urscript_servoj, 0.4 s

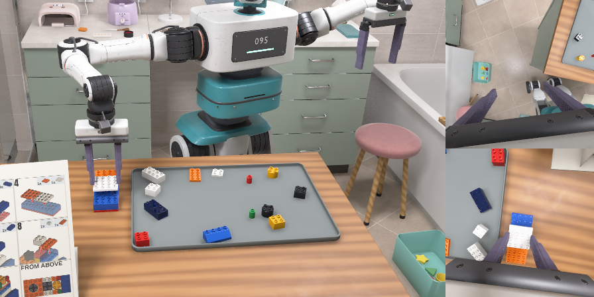R joints 99 103 -96 102 -91 93 20, 302 -570 64, 0 0 -100, -35 -94 0, 57. L joints 139 58 -104 107 -58 109 -129, 364 288 297, 0 0 -100, 0 -100 0, 128. Torso joints 343. Base. Camera 1511 -936 838, -75 45 -48, 49 87 5
servoj([1.7223, 1.7904, -1.6757, 1.7818, -1.5925, 1.6200, 0.3512]) # right
rq_move(142) # right
servoj([2.4175, 1.0163, -1.8196, 1.8609, -1.0050, 1.8980, -2.2573]) # left
rq_move(0) # left
set_torso([0.343])
set_base([0.000, 0.000, 0.0000])

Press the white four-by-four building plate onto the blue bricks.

servoj([1.7158, 1.7897, -1.6790, 1.7867, -1.5986, 1.6110, 0.3514]) # right
rq_move(162) # right
set_base([0.000, 0.000, -0.0001])
